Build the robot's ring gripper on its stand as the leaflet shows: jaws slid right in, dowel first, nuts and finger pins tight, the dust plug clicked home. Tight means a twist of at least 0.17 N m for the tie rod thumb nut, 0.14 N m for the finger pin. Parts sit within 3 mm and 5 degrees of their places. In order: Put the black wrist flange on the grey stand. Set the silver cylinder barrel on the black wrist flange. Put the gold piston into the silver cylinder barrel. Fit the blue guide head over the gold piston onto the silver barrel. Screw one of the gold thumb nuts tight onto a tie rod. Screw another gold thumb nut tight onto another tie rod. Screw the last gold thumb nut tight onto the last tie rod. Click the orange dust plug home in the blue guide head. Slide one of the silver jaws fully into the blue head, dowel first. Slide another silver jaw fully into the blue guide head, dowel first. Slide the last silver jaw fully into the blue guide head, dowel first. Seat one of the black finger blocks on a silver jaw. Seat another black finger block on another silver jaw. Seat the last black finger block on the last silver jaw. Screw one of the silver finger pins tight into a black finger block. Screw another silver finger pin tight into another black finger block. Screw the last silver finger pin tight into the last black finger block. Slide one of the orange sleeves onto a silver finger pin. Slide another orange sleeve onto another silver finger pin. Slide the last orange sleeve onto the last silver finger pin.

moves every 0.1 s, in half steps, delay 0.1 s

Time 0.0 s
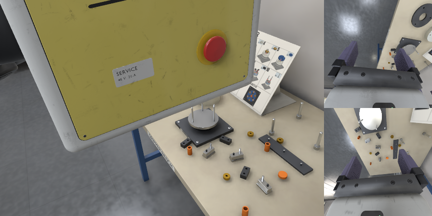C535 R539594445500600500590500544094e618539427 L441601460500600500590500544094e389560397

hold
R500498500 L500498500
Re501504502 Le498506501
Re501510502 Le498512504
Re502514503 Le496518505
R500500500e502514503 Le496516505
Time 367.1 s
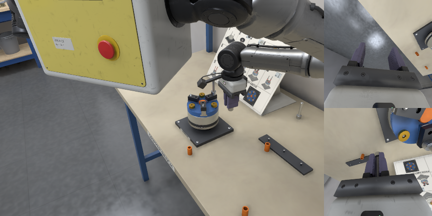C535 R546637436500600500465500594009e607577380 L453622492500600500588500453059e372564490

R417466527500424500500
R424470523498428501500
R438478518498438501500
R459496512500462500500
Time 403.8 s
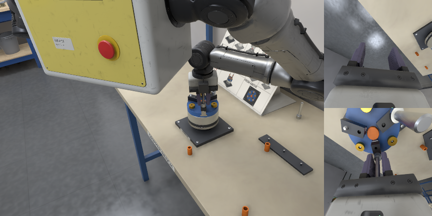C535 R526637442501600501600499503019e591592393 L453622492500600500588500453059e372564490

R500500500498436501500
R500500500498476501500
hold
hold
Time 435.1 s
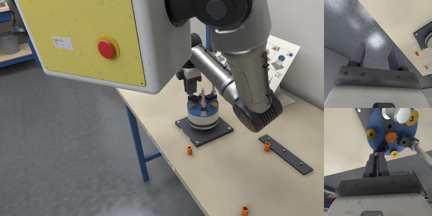C535 R516636461500600500522500402009e556613393 L453622492500600500588500453059e372564490

hold
hold
hold
hold
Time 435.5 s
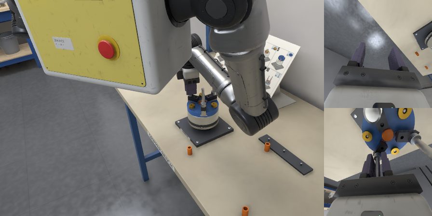C535 R516636461500600500510500401019e554614393 L453622492500600500588500453059e372564490

hold
R500500500502454499500
R500500500500408500500
R503500501500386500500
R500500500500386500500
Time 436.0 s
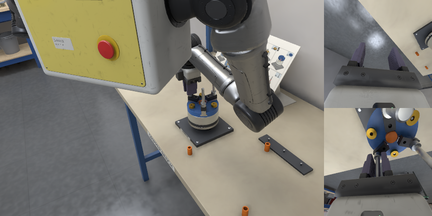C535 R516636461500600500540500408019e559612395 L453622492500600500588500453059e372564490

R499500498500386500500e560458534
R500498500498386501500
R503498501498388501500
R500500500498388501500
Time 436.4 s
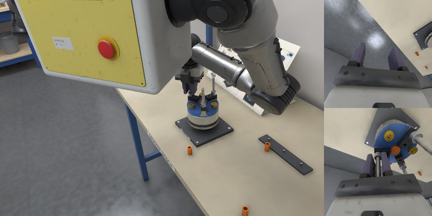C535 R516636461500600501595500468019e571603402 L453622492500600500588500453059e372564490

R500500500500386500500
R501500502500386500500
R500500500500386500500
R500500500498386501500
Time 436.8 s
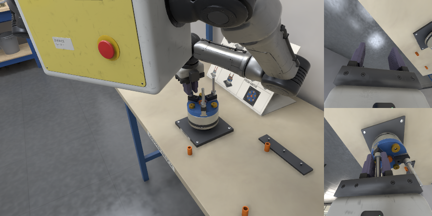C535 R516636461500600500588499547019e579595409 L453622492500600500588500453059e372564490

R500498500498388501500
R500498500500388500500
R500500500500386500500
R500500500500386500500e517452534
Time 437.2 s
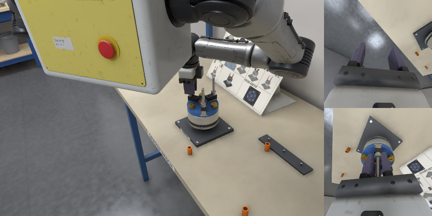C535 R516636461500600500527500596019e584586415 L453622492500600500588500453059e372564490

R500500500498386501500
R500498500500386500500
R500500500500386500500
R500500500500386500500
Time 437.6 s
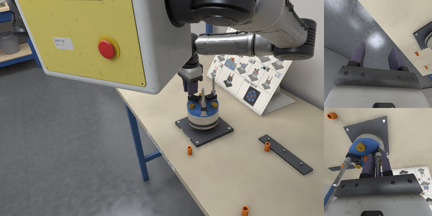C535 R516636461500600500448500585019e586577422 L453622492500600500588500453059e372564490

R500500500500386500500
R500498500500388500500
R500498500500388500500
R501500502500386500500
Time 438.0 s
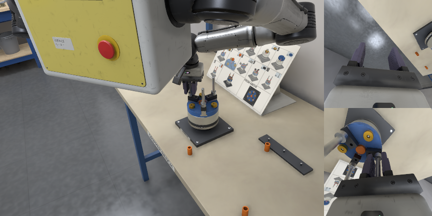C535 R516636461500600500402500520019e587568428 L453622492500600500588500453059e372564490

R500500500500386500500
R500500500499386498500
R500498500499386498500
R498498501498394501481
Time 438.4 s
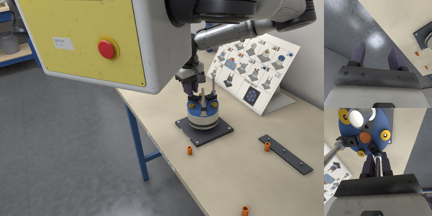C535 R516636461501600501418501442019e587559433 L453622492500600500588500453059e372564490

R500500500498434501500
R500500500500476500500
R500500500
hold
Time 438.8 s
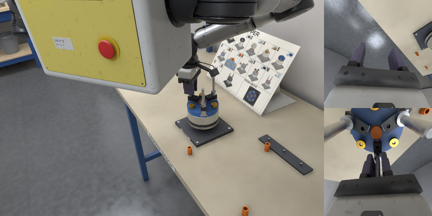C535 R516636461500600500456500410019e585554437 L453622492500600500588500453059e372564490

hold
hold
hold
R500500500500542500500
R500500500500586500500
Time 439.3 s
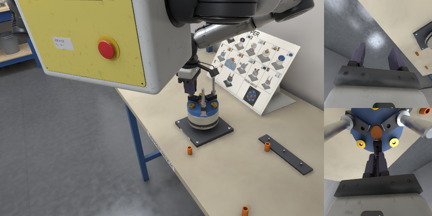C535 R516636461500600500456501410009e585554437 L453622492500600500588500453059e372564490

R500500500500608500500
R500500500500610500500
R500500500500610500500
R500500500500612500500
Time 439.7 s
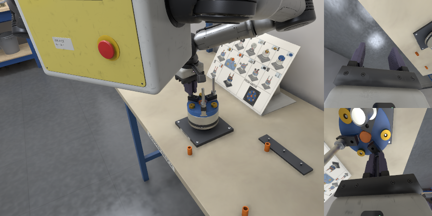C535 R516636461500600500409501459009e587561432 L453622492500600500588500453059e372564490

R500500500500612500500
R500500500500610500500
R500500500500610500500
R500500500500610500500
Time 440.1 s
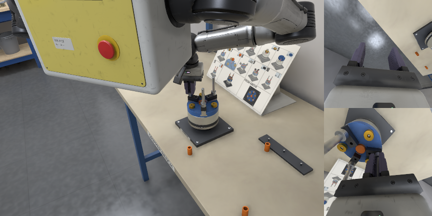C535 R516636461500600500407500536009e587570427 L453622492500600500588500453059e372564490

R500500500500610500500
R500500500500610500500
R500500500500612500500
R500500500500612500500
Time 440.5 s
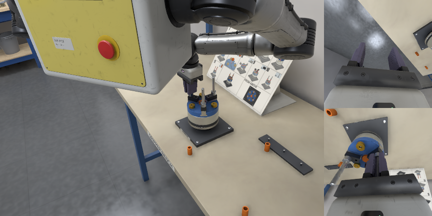C535 R516636461500600500460500592009e586578421 L453622492500600500588500453059e372564490

R500500500500610500500
R500500500500610500500
R499500498500610500500
R499500498500610500500
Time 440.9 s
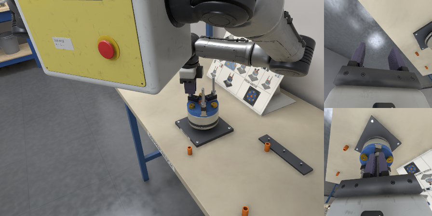C535 R516636461500600500538500592009e583587414 L453622492500600500588500453059e372564490

R500500500500610500500e477538473
R500500500500610500500
R500500500500610500500
R499500498500612500500
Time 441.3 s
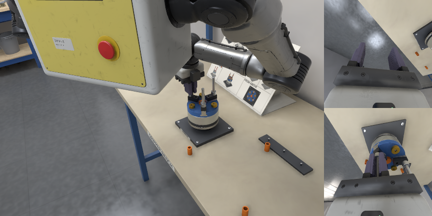C535 R516636461500600500593500538009e578596408 L453622492500600500588500453059e372564490

R500502500500612500500
R500502500500610500500
R500502500500610500500
R499502498500610500500e452534468
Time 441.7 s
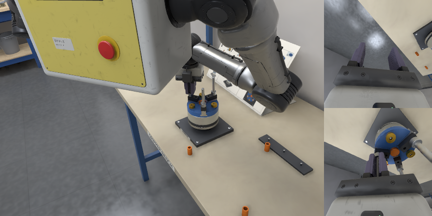C535 R516636461500600500592500460009e570605401 L453622492500600500588500453059e372564490

R499502498500610500500
R500502500500604500510
R500502500500566500500
R499502498500526500500
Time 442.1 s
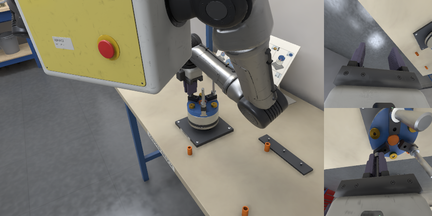C535 R516636461500600500537500407009e559612395 L453622492500600500588500453059e372564490

hold
hold
hold
hold
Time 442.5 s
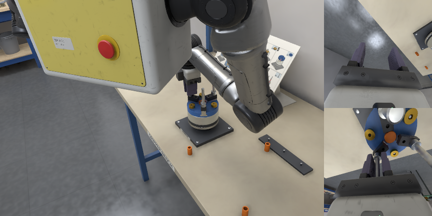C535 R516637461500600500526500403019e557613394 L453622492500600500588500453059e372564490

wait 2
R501498502500454500500
R501498502500408500500
R503498501500388500500e565460534
R500500500500386500500
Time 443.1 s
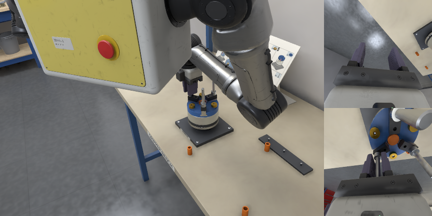C535 R516636461500600500554500416019e562610396 L453622492500600500588500453059e372564490

R500500500500386500500
R500500500498386501500
R500500500498388501500
R500500500498388501500
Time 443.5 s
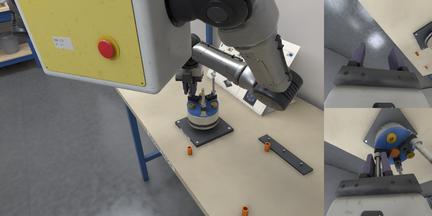C535 R516637461501600500598500483019e573602403 L453622492500600500588500453059e372564490

R500500500500386500500
R500500500500386500500
R500500500498386501500
R500500500498388501500e527452536
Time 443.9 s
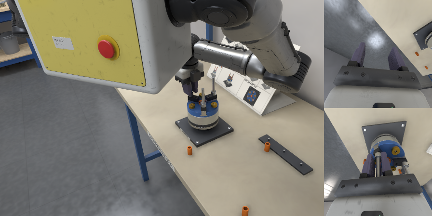C535 R516637461501600500580499560019e580593410 L453622492500600500588500453059e372564490

R501498502500388500500
R501498502500386500500
R500500500498386501500
R499500498498386501500
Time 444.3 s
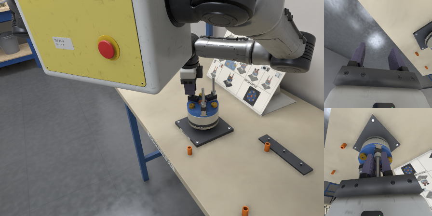C535 R516637461501600500511500599019e584583417 L453622492500600500588500453059e372564490

R500498500500386500500
R500498500500386500500
R500500500500386500500
R500500500500386500500
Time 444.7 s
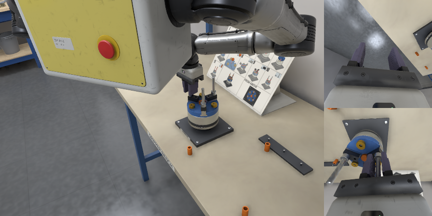C535 R516637461501600500435500576019e587575423 L453622492500600500588500453059e372564490

R500500500500388500500
R500500500498388501500
R500500500498386501500
R500498500500386500500
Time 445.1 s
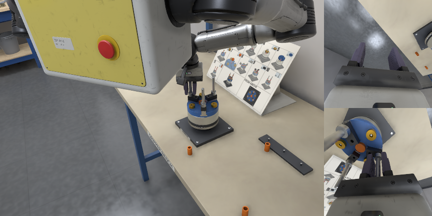C535 R516637461500600500400500505019e587566429 L453622492500600500588500453059e372564490

R500498500500386500500
R500500500500390500500
R500500500500412500500
R500500500500438500500
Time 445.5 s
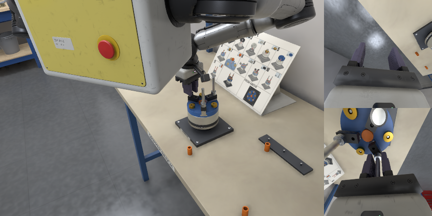C535 R516637461500600500428501431019e586558434 L453622492500600500588500453059e372564490

R500500500500452500500
R498500501500454500500e489468522
R498498501500458500481e469430545
R501498502e473434539
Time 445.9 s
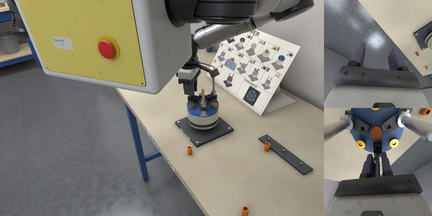C535 R516637461500600501461501408019e585552438 L453622492500600500588500453059e372564490

hold
hold
hold
hold
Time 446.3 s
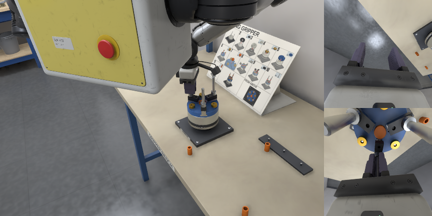C535 R516636461500600501471501404009e581544443 L453622492500600500588500453059e372564490

hold
hold
R500500500500542500500
R500500500500586500500
R502500499500608500500
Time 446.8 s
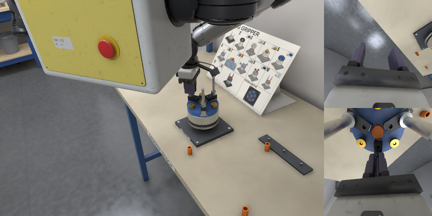C535 R516636461500600500452500412009e581545442 L453622492500600500588500453059e372564490

R502500499500610500500
R502500499500610500500
R500500500500610500500
R500500500500610500500
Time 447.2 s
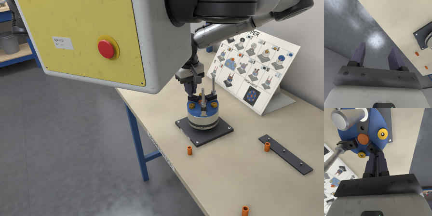C535 R516636461500600500404500472009e585553437 L453622492500600500588500453059e372564490

R499500498500612500500
R499500498500612500500
R499500498500610500500
R500500500500610500500e502534479
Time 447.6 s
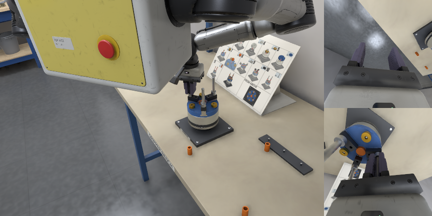C535 R516636461500600500413500549009e587562431 L453622492500600500588500453059e372564490

R500500500500610500500
R500500500500610500500
R499500498500610500500
R499500498500610500500
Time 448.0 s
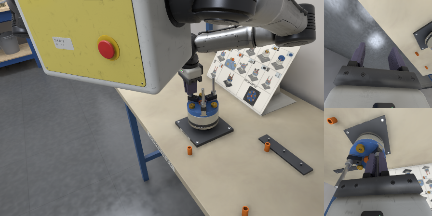C535 R516637461501600500474500597009e587570426 L453622492500600500588500453059e372564490

R500500500500612500500
R500500500501612502500
R500500500501610502500
R500500500500610500500e489536474
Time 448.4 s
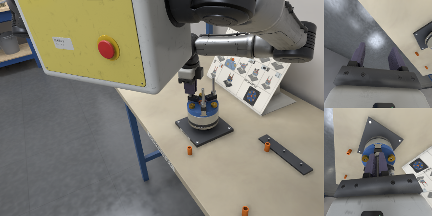C535 R516637461500600500551500586009e586579420 L453622492500600500588500453059e372564490

R498500501500610500500
R498500501500610500500
R500500500500610500500
R500500500500610500500
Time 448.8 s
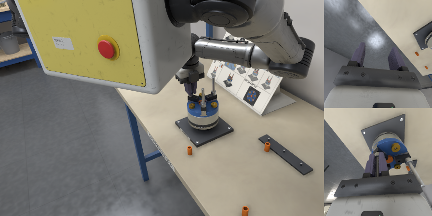C535 R516637461500600500597500524009e583587414 L453622492500600500588500453059e372564490

R500500500500612500500e478540471
R500500500500612500500
R500500500500612500500
R500500500502612499500
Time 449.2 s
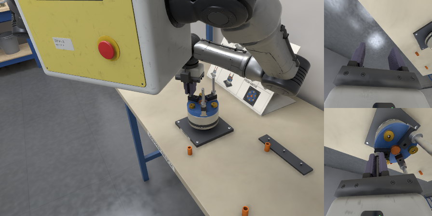C535 R516637461500600500585500448009e578596408 L453622492500600500588500453059e372564490

R500500500500604500510
R500500500500568500500
R502500499500528500500
R502500499
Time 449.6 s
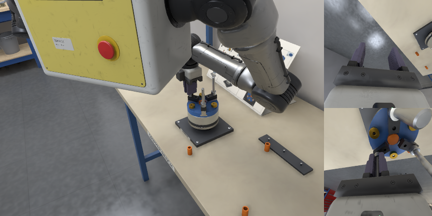C535 R516637461500600500541500409009e571604402 L453622492500600500588500453059e372564490

hold
hold
hold
hold
R500500500500456500500e523478518
